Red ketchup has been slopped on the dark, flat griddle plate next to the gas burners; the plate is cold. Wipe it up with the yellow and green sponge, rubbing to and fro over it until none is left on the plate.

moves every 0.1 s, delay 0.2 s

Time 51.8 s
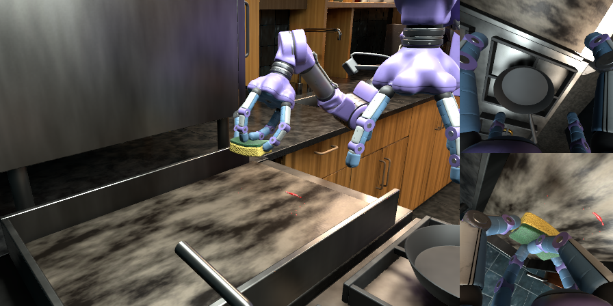C520 R520578477459583462568500427081t500451679i493500664m500551680r470500679 L582560406500600500468500595195t500610679i610500679m500390679r390500679

R537529488
R531532489
R524535492501501500500
R515533495
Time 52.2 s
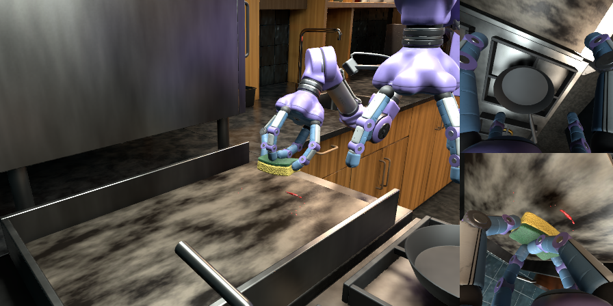C520 R537589470459583462567500426081t500451679i493500664m500551680r470500679 L582560406500600500468500595195t500610679i610500679m500390679r390500679

R508528497
R503523499
R501518500
R500511500
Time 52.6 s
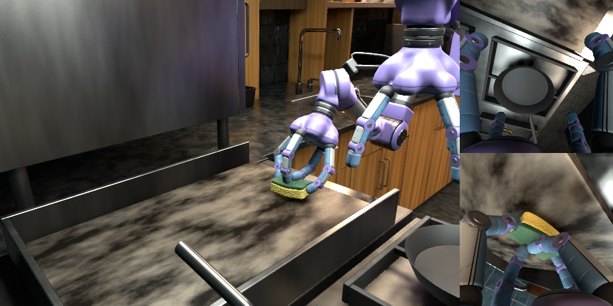C520 R544603468458583463567500425081t500451679i493500664m500551680r470500679 L582560406500600500468500595195t500610679i610500679m500390679r390500679

R498508501499501498500
R488504508496500493500t500502500
R475501517493500490500
R465502527495500492500
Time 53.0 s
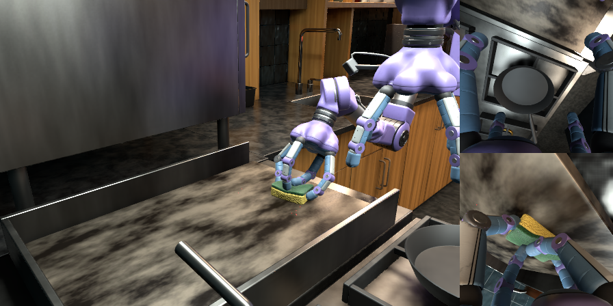C520 R544606467458583462566499425081t500451679i489500661m499551680r469500679 L582560406500600500468500595195t500610679i610500679m500390679r390500679

R464503532499500498500
R468505530505500505500t500501499
R477507522509500511500t500503499
R500505501510500512500t500501500
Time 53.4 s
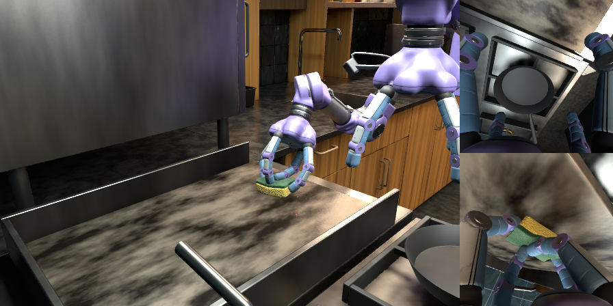C520 R533606477465583456566489426080t500452679i490501661m500552680r469501679 L582560406500600500468500595195t500610679i610500679m500390679r390500679

R521503481510501511500
R533502469507501507500
R538502465
R538504466497500496500m502496499
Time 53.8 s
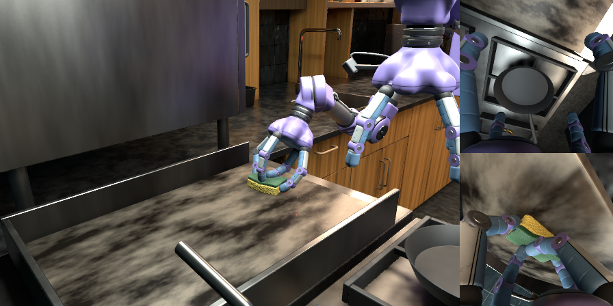C520 R531606479452581467566509426080t500450680i489499661m499550680r468499679 L582560406500600500469500595195t500610679i610500679m500390679r390500679

R537506467492500489500m502497499
R517506486491500487500m501498499
R491503510492500488500
R473502527494499490500m500498500
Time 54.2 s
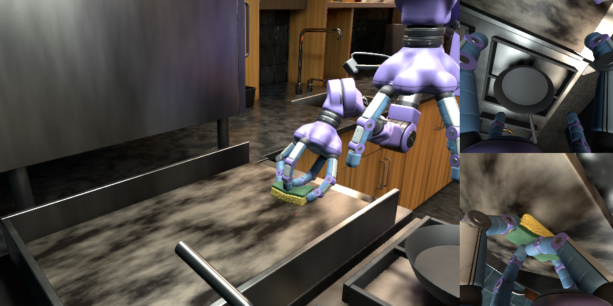C520 R546606464455582464566503425079t500450680i489499661m500549679r468499679 L582560406500600500468500595195t500610679i610500679m500390679r390500679

R465502534497499494500
R462503536501500499500
R461506536506500506500t500501499
R471507528509500512500t500502499
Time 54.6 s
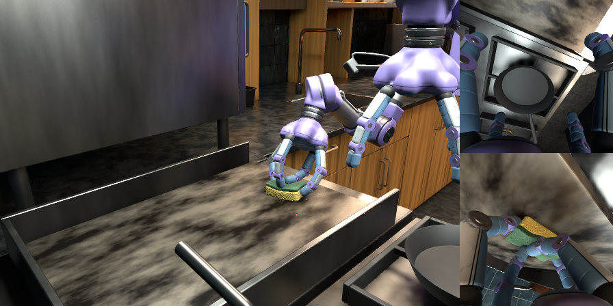C520 R539606472465583456566488426080t500453679i490501661m500552680r468501679 L582560406500600500468500595195t500610679i610500679m500390679r390500679

R497505504510500512500t500501500
R521502481509501510500m501495499
R533502469506501507500t500501500
R538502466
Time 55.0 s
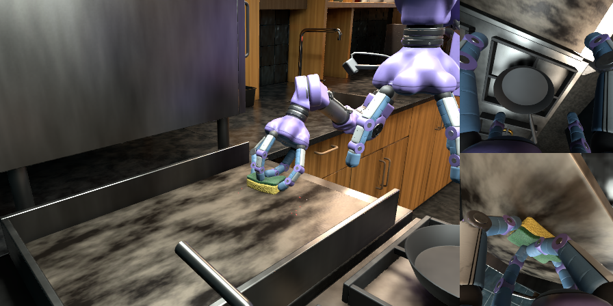C520 R529606481455582465567505426080t500452679i489501661m498552680r468500679 L582560406500600500469500595195t500610679i610500679m500390679r390500679

R538503464
R535503464500500499500m502497499
R515504482497500495500m503496499
R489506506494500491500m502497499
